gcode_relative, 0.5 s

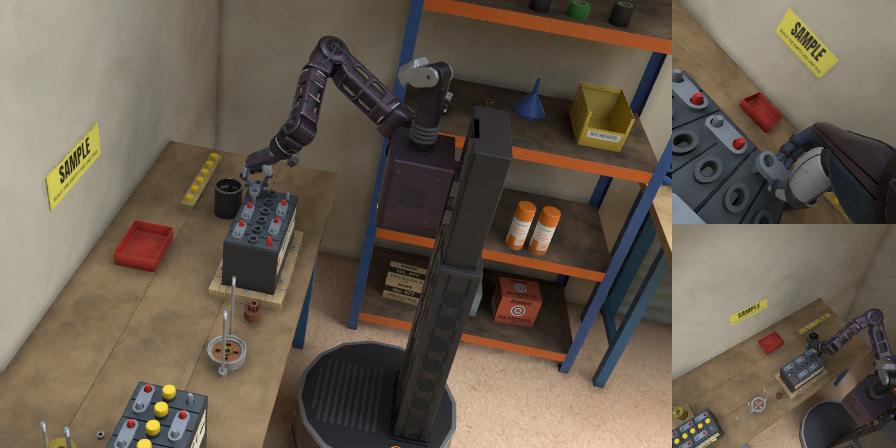R 445 13 982, 1 0 -100, 99 11 1, 20, tips 12 23 104, 19 56 105, 5 54 105, -8 35 47, -18 35 42. Base. Camera 133 1497 2011, 5 -80 -59, -98 -15 13

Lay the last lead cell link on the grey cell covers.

G91 G1 X-0.1 Y-0.3 Z-21.7 A0.0 B0.0 C0.0 S4.9
